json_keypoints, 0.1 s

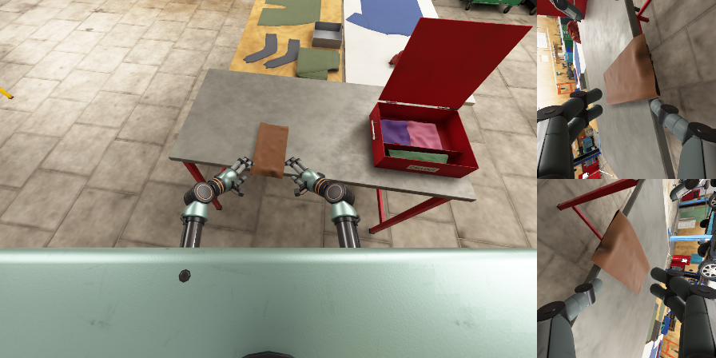R 495 -90 956, 67 53 -53, 42 33 85, 61, tips 0 -40 146, 12 39 147, -12 39 147. L 495 89 956, 67 -52 -53, -42 33 -85, 62, tips 0 40 146, 12 -39 147, -12 -39 147. Base. Head 0 63. Camera 113 2 1638, 45 0 -89, 0 -100 0
{"right": {"points": [415.0, -153.6, 1019.1, 478.1, -103.6, 921.3, 511.9, -77.3, 990.1], "thumb": [0.0, -39.6, 145.7], "index": [11.5, 38.5, 146.7], "middle": [-11.5, 38.6, 146.8]}, "left": {"points": [414.8, 151.3, 1019.4, 478.0, 102.0, 921.1, 512.0, 75.2, 990.7], "thumb": [0.0, 40.2, 145.8], "index": [11.5, -38.8, 147.0], "middle": [-11.5, -38.8, 146.7]}, "base": [0.0, 0.0, 0.000], "head": [0.001, 1.101]}

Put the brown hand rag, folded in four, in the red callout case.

{"right": {"points": [415.8, -153.8, 1018.8, 478.7, -103.7, 920.9, 512.6, -77.4, 989.8], "thumb": [0.0, -39.4, 145.7], "index": [11.5, 38.1, 146.6], "middle": [-11.5, 38.1, 146.8]}, "left": {"points": [415.4, 151.2, 1019.2, 478.4, 102.1, 920.6, 512.7, 74.9, 990.6], "thumb": [0.0, 40.5, 145.8], "index": [11.5, -39.1, 147.1], "middle": [-11.5, -39.2, 146.8]}, "base": [-7.9, 41.8, -0.065], "head": [-0.001, 1.100]}
